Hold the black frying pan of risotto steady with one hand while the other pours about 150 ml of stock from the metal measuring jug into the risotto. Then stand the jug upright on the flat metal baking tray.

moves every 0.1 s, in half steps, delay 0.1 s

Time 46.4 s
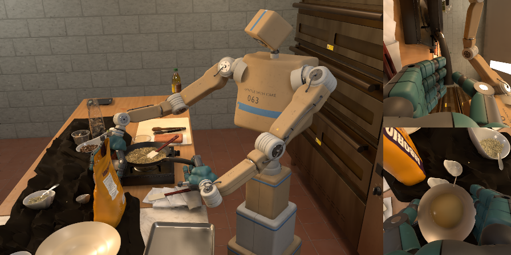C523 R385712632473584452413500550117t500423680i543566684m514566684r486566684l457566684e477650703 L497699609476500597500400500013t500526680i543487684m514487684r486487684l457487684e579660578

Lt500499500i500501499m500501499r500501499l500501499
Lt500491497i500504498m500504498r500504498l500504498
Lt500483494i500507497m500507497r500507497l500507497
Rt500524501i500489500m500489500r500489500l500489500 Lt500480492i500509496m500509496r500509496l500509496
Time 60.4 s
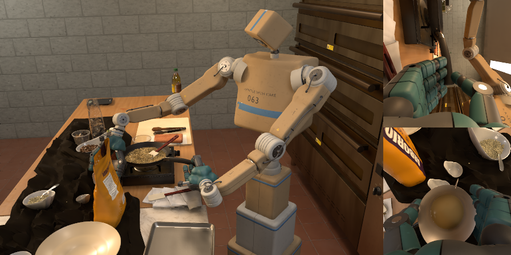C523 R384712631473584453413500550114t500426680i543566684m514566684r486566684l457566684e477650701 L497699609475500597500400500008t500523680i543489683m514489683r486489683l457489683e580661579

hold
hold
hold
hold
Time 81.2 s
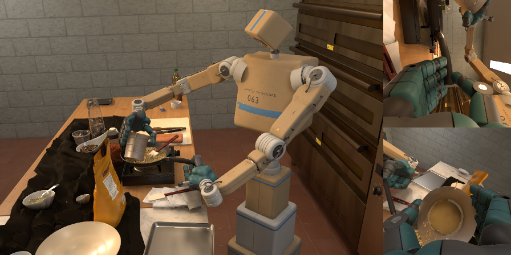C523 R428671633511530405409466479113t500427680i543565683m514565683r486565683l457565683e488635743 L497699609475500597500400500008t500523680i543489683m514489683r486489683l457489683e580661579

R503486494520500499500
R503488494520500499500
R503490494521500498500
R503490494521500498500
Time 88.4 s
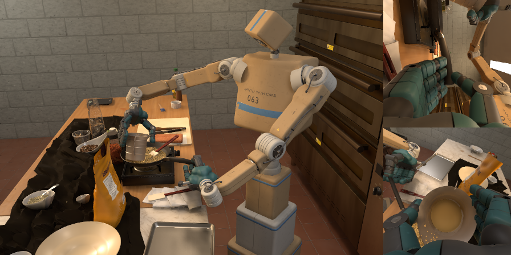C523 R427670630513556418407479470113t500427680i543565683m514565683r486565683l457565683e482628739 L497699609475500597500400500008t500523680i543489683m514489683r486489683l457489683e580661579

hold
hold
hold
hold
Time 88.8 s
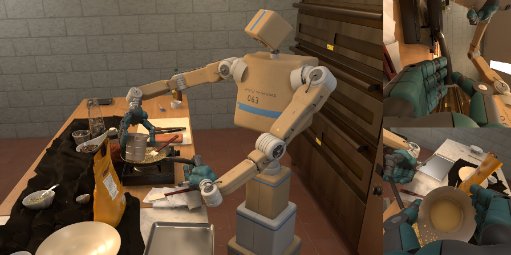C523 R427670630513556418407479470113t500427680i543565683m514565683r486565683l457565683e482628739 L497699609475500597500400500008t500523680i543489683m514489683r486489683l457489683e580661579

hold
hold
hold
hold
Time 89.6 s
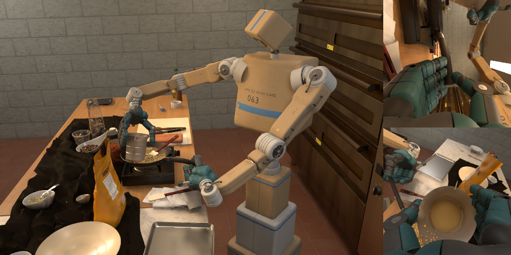C523 R427670630513556418407479470113t500427680i543565683m514565683r486565683l457565683e482628739 L497699609475500597500400500008t500523680i543489683m514489683r486489683l457489683e580661579

hold
hold
hold
hold
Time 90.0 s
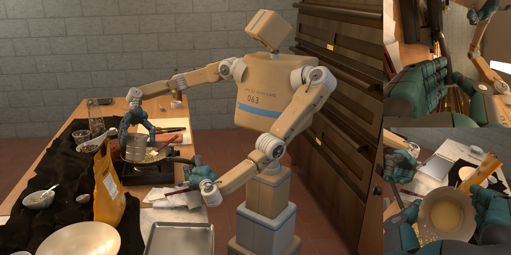C523 R427670630513556418407479470113t500427680i543565683m514565683r486565683l457565683e482628739 L497699609475500597500400500008t500523680i543489683m514489683r486489683l457489683e580661579

hold
hold
hold
hold
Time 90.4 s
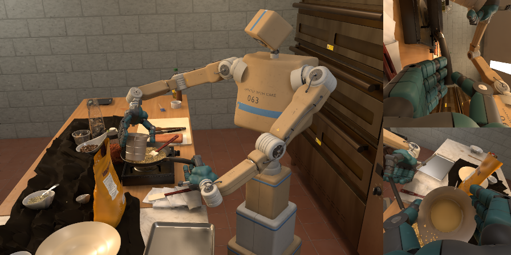C523 R427670630513556418407479470113t500427680i543565683m514565683r486565683l457565683e482628739 L497699609475500597500400500008t500523680i543489683m514489683r486489683l457489683e580661579

hold
hold
hold
hold
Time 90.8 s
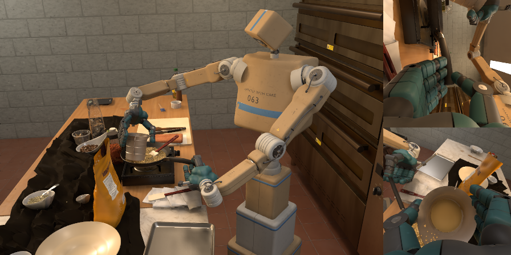C523 R427670630513556418407479470113t500427680i543565683m514565683r486565683l457565683e482628739 L497699609475500597500400500008t500523680i543489683m514489683r486489683l457489683e580661579

hold
hold
hold
hold
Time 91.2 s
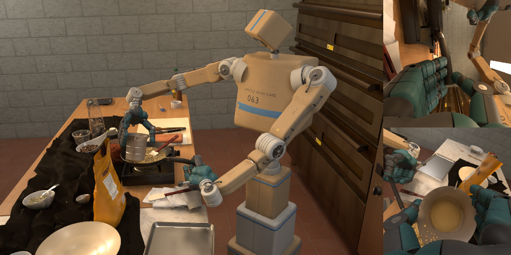C523 R427670630513556418407479470113t500427680i543565683m514565683r486565683l457565683e482628739 L497699609475500597500400500008t500523680i543489683m514489683r486489683l457489683e580661579

hold
hold
hold
hold
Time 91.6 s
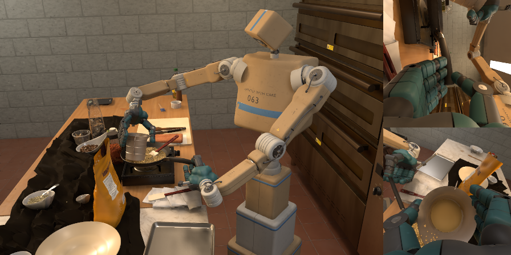C523 R427670630513556418407479470113t500427680i543565683m514565683r486565683l457565683e482628739 L497699609475500597500400500008t500523680i543489683m514489683r486489683l457489683e580661579

hold
hold
hold
hold
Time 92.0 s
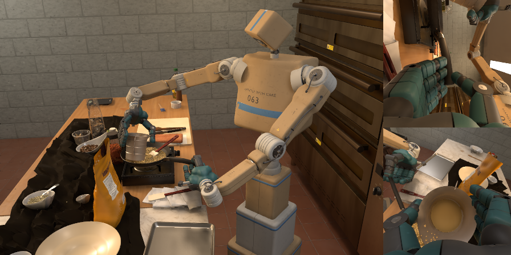C523 R427670630513556418407479470113t500427680i543565683m514565683r486565683l457565683e482628739 L497699609475500597500400500008t500523680i543489683m514489683r486489683l457489683e580661579

hold
hold
hold
hold
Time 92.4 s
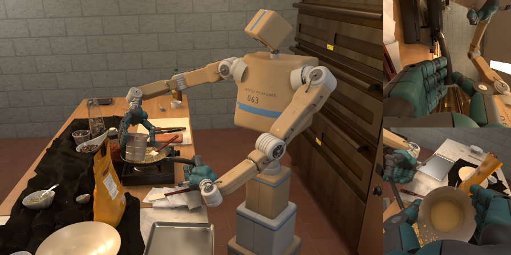C523 R427670630513556418407479470113t500427680i543565683m514565683r486565683l457565683e482628739 L497699609475500597500400500008t500523680i543489683m514489683r486489683l457489683e580661579

hold
hold
hold
hold
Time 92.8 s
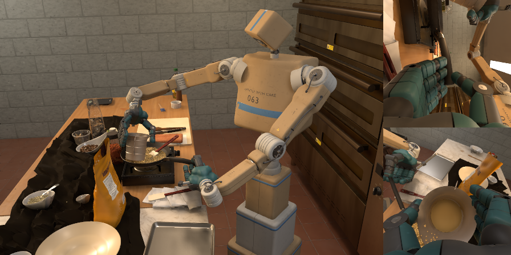C523 R427670630513556418407479470113t500427680i543565683m514565683r486565683l457565683e482628739 L497699609475500597500400500008t500523680i543489683m514489683r486489683l457489683e580661579

hold
hold
hold
hold
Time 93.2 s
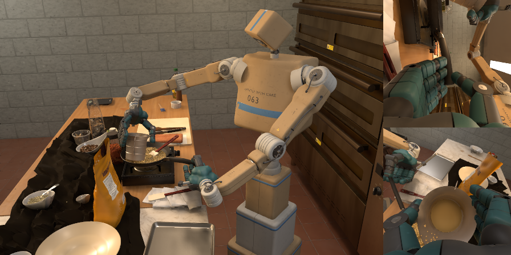C523 R427670630513556418407479470113t500427680i543565683m514565683r486565683l457565683e482628739 L497699609475500597500400500008t500523680i543489683m514489683r486489683l457489683e580661579

hold
hold
hold
hold
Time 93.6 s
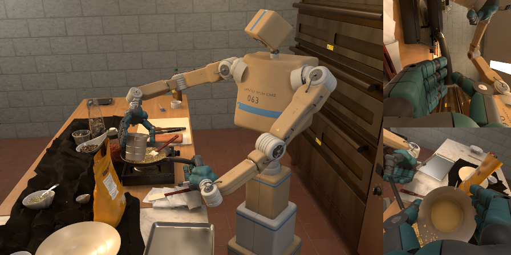C523 R427670630513556418407479470113t500427680i543565683m514565683r486565683l457565683e482628739 L497699609475500597500400500008t500523680i543489683m514489683r486489683l457489683e580661579

hold
hold
hold
hold
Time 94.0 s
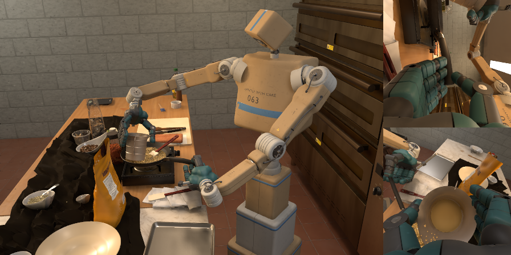C523 R427670630513556418407479470113t500427680i543565683m514565683r486565683l457565683e482628739 L497699609475500597500400500008t500523680i543489683m514489683r486489683l457489683e580661579

hold
hold
hold
hold
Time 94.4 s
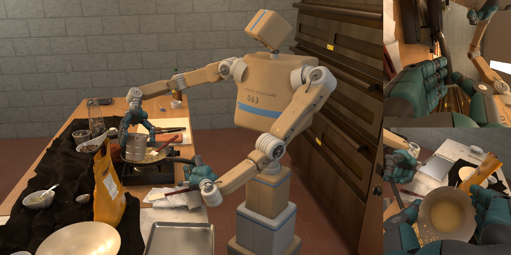C523 R427670630513556418407479470113t500427680i543565683m514565683r486565683l457565683e482628739 L497699609475500597500400500008t500523680i543489683m514489683r486489683l457489683e580661579

hold
hold
hold
hold
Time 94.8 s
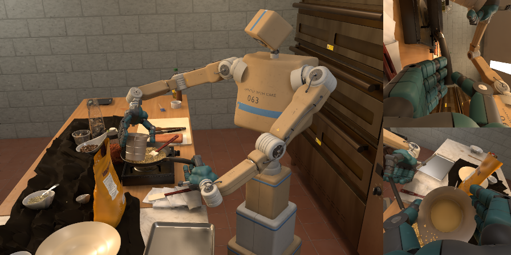C523 R427670630513556418407479470113t500427680i543565683m514565683r486565683l457565683e482628739 L497699609475500597500400500008t500523680i543489683m514489683r486489683l457489683e580661579

hold
hold
hold
hold
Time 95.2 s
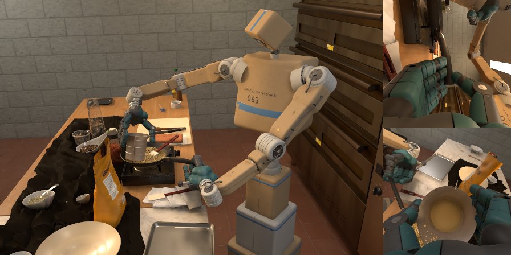C523 R427670630513556418407479470113t500427680i543565683m514565683r486565683l457565683e482628739 L497699609475500597500400500008t500523680i543489683m514489683r486489683l457489683e580661579

hold
hold
hold
hold
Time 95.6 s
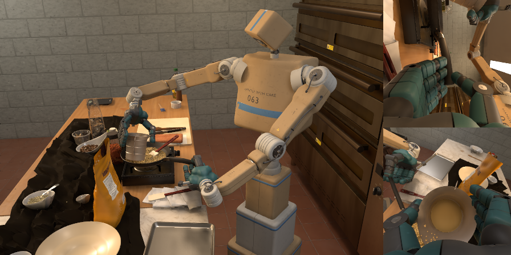C523 R427670630513556418407479470113t500427680i543565683m514565683r486565683l457565683e482628739 L497699609475500597500400500008t500523680i543489683m514489683r486489683l457489683e580661579

hold
hold
hold
hold
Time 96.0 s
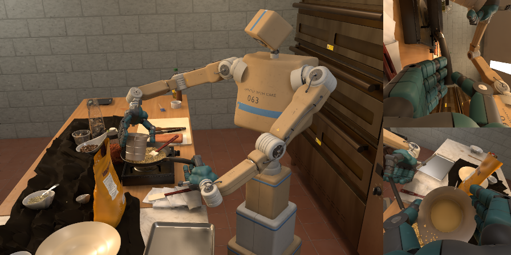C523 R427670630513556418407479470113t500427680i543565683m514565683r486565683l457565683e482628739 L497699609475500597500400500008t500523680i543489683m514489683r486489683l457489683e580661579

hold
hold
hold
hold
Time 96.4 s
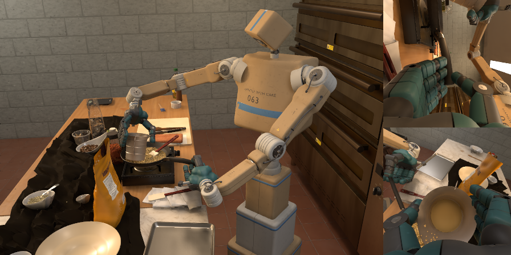C523 R427670630513556418407479470113t500427680i543565683m514565683r486565683l457565683e482628739 L497699609475500597500400500008t500523680i543489683m514489683r486489683l457489683e580661579

hold
R508492503491498507500
R509492506482496511500
R511494508478496512500
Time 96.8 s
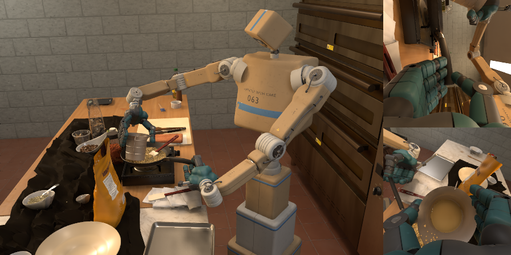C523 R427669630513554417408476470113t500427680i543565683m514565683r486565683l457565683e482628740 L497699609475500597500400500008t500523680i543489683m514489683r486489683l457489683e580661579

R509494508478498512500
R509496508478498510500
R511496506478496510500
R511498506478496510500
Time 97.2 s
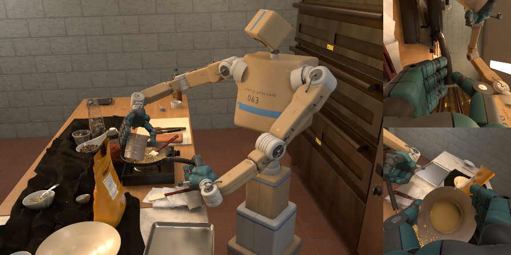C523 R428669631511541409411463473113t500427680i543565683m514565683r486565683l457565683e486630743 L497699609475500597500400500008t500523680i543489683m514489683r486489683l457489683e580661579

R509498508478498510500
R509500508480500509500
R509498508485500505500
R507496507487500506500
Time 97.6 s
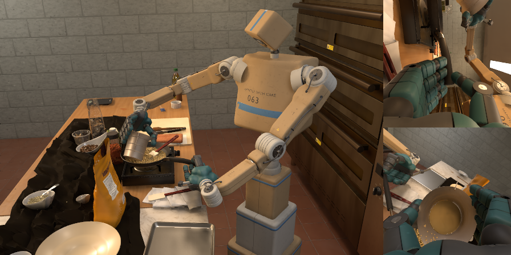C523 R429670632510527404415453478113t500427680i543565683m514565683r486565683l457565683e490635744 L497699609475500597500400500008t500523680i543489683m514489683r486489683l457489683e580661579

R507498505487500506500
R507500505487500506500
R507500505487500506500
R507498507487500506500
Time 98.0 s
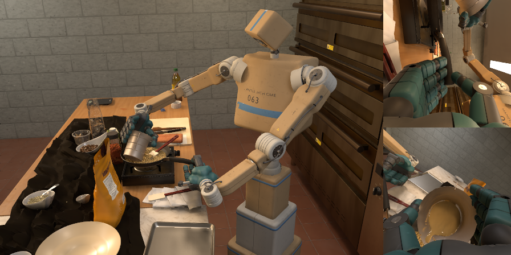C523 R430671634509518402416448483113t500427680i543565683m514565683r486565683l457565683e492639744 L497699609475500597500400500008t500523680i543489683m514489683r486489683l457489683e580661579

R509498506487500506500
hold
R506494501
hold
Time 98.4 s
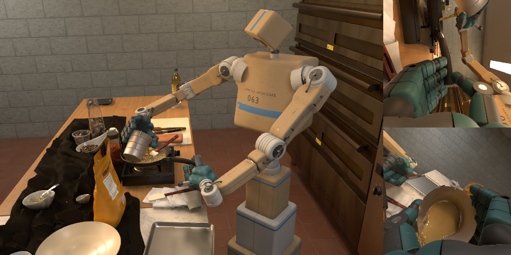C523 R430672635509510401418444487113t500427680i543565683m514565683r486565683l457565683e494643743 L497699609475500597500400500008t500523680i543489683m514489683r486489683l457489683e580661579

hold
hold
hold
hold
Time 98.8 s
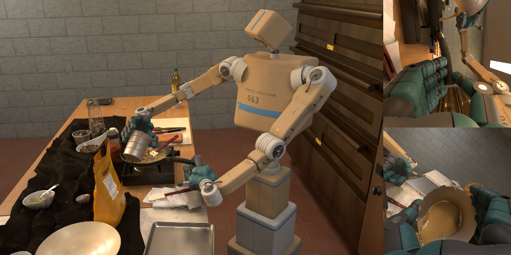C523 R430672635509510401418444487113t500427680i543565683m514565683r486565683l457565683e494643743 L497699609475500597500400500008t500523680i543489683m514489683r486489683l457489683e580661579

hold
hold
hold
R503490496509500497500
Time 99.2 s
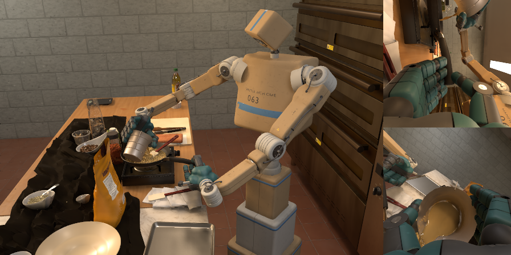C523 R430672635509510401418444487113t500427680i543565683m514565683r486565683l457565683e494643743 L497699609475500597500400500008t500523680i543489683m514489683r486489683l457489683e580661579

R501484492517500493500
R499482492522500492500
R499484492524500492500
R499486494524500492500
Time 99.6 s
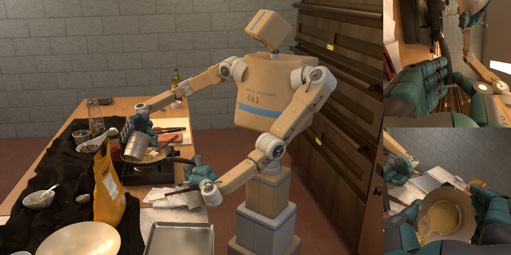C523 R430671633510521403415451481113t500427680i543565683m514565683r486565683l457565683e491638744 L497699609475500597500400500008t500523680i543489683m514489683r486489683l457489683e580661579

R499486494522502492500
R499488494522502492500
R499488496522502492500
R499488496522504492500
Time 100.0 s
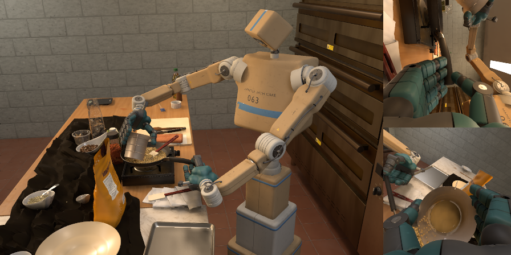C523 R429670631512537408411462473113t500427680i543565683m514565683r486565683l457565683e487632743 L497699609475500597500400500008t500523680i543489683m514489683r486489683l457489683e580661579

R499490496522504492500
R499492496522504492500
R498494498522504492500
R502492500513502496500
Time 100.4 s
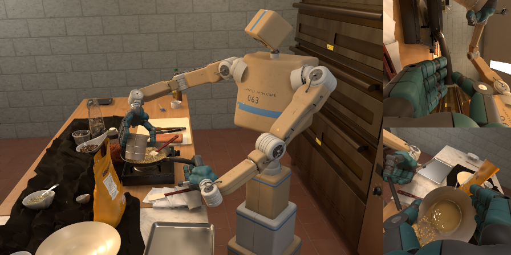C523 R427670630513552415408474470113t500427680i543565683m514565683r486565683l457565683e483629740 L497699609475500597500400500008t500523680i543489683m514489683r486489683l457489683e580661579

R504492503
hold
hold
hold
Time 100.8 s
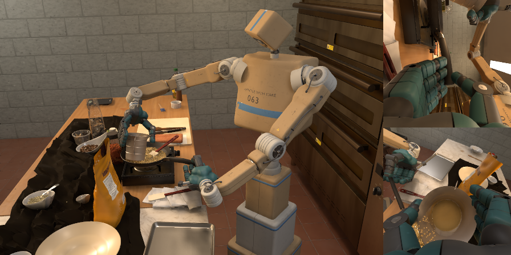C523 R427670630513556418407478470113t500427680i543565683m514565683r486565683l457565683e482628739 L497699609475500597500400500008t500523680i543489683m514489683r486489683l457489683e580661579

hold
hold
hold
hold
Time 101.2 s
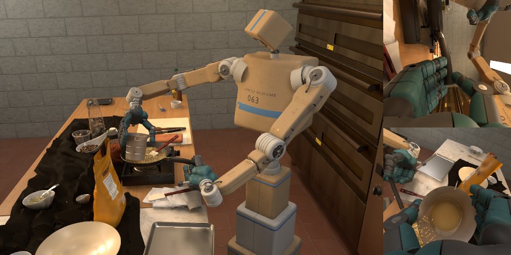C523 R427670630513556418407478470113t500427680i543565683m514565683r486565683l457565683e482628739 L497699609475500597500400500008t500523680i543489683m514489683r486489683l457489683e580661579

hold
hold
hold
hold
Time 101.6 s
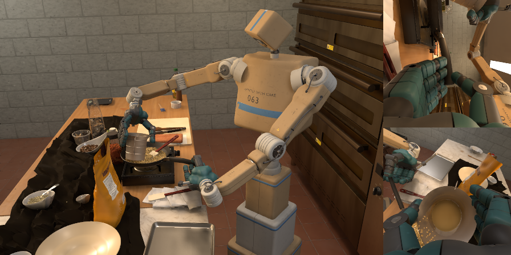C523 R427670630513556418407478470113t500427680i543565683m514565683r486565683l457565683e482628739 L497699609475500597500400500008t500523680i543489683m514489683r486489683l457489683e580661579

hold
hold
hold
hold
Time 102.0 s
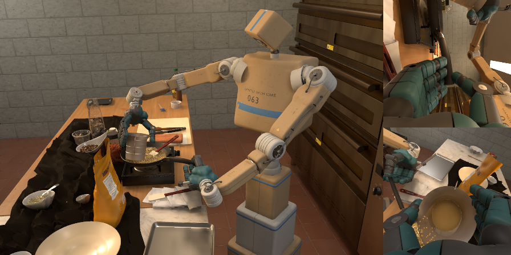C523 R427670630513556418407478470113t500427680i543565683m514565683r486565683l457565683e482628739 L497699609475500597500400500008t500523680i543489683m514489683r486489683l457489683e580661579

hold
hold
hold
hold
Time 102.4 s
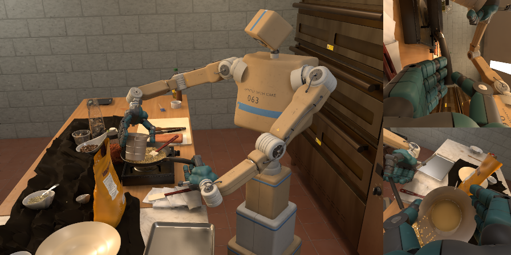C523 R427670630513556418407478470113t500427680i543565683m514565683r486565683l457565683e482628739 L497699609475500597500400500008t500523680i543489683m514489683r486489683l457489683e580661579

hold
hold
hold
hold
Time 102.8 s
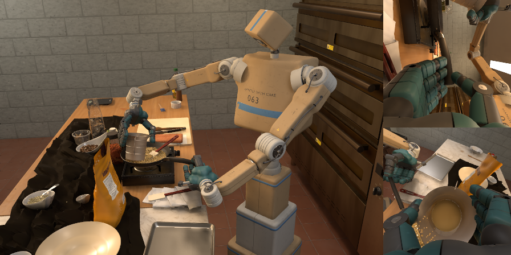C523 R427670630513556418407478470113t500427680i543565683m514565683r486565683l457565683e482628739 L497699609475500597500400500008t500523680i543489683m514489683r486489683l457489683e580661579

hold
hold
hold
hold
